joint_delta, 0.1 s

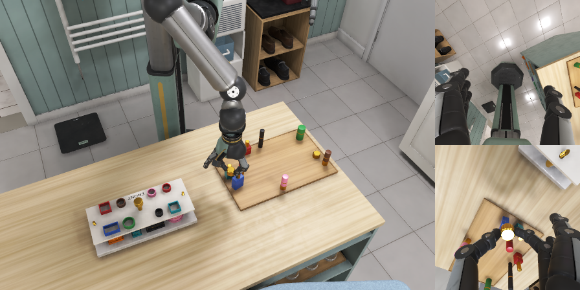R joints 15 136 -59 114 -39 27 -61, 227 -642 127, 1 0 -100, -92 39 -1, 20, tips 0 -20 145, 23 79 145, 0 18 146, -23 78 145. L joints 143 10 -118 97 -67 50 -96, 484 29 315, 0 0 -100, 0 -100 0, 126, tips 0 76 145, 23 -74 147, 0 -74 147, -23 -74 147. Torso joints 724. Base. Camera 256 -1425 1122, -6 66 -75, 100 10 0

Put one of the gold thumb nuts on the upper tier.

R534512419484513506507485t500508497i500500500m500488495r500500500 L500499500499500500500500 B500500500
